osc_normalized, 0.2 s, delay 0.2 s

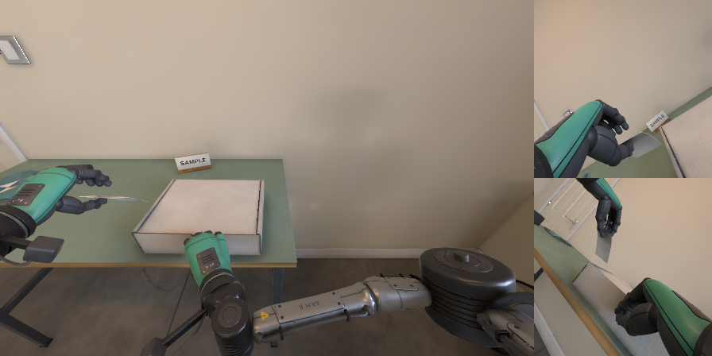R 459 161 52, 59 33 -74, 64 37 67, 0, tips 14 42 124, 21 51 126, 4 50 125, -12 50 121, -27 53 109. L 514 361 188, 74 0 -67, -67 -1 -74, 22, tips 16 -28 124, 21 -65 125, 4 -65 125, -12 -65 122, -27 -68 110. Base. Head 0 22. Camera 185 0 443, 83 0 -56, 0 -100 0

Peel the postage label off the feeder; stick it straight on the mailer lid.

[0.038, -0.007, -0.003, 0.000, 0.000, 0.000, 0.99, 0.000, 0.000, 0.000, 0.000, 0.000, 0.000, 0.000, 0.000, 0.000, 0.000, 0.000, 0.000, 0.000, 0.000, 0.000, 0.000, 0.000, 0.000, 0.000, 0.000, 0.000, 0.54, -0.007, 0.000, 0.000, 0.000, 0.000, 0.000, 0.000, 0.000, 0.000, 0.000, 0.000, 0.000, 0.000, 0.000, 0.000, 0.000, 0.000, 0.000, 0.000, 0.000]
